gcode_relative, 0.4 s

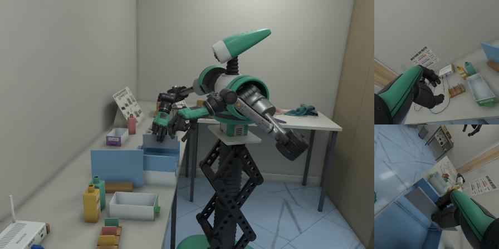R 361 -25 201, 23 -3 -97, 25 97 3, 1, tips 15 39 124, 24 56 125, 6 54 125, -10 42 60, -21 41 54. L 379 427 373, 34 -2 -94, -94 9 -34, 26, tips 15 -26 125, 23 -67 125, 7 -67 125, -10 -41 66, -22 -39 59. Base. Camera 627 1395 719, -26 -92 -29, -96 26 4

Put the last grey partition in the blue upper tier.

T1 G91 G1 X-0.8 Y-1.2 Z-7.4 A0.0 B0.0 C0.0 S0.2
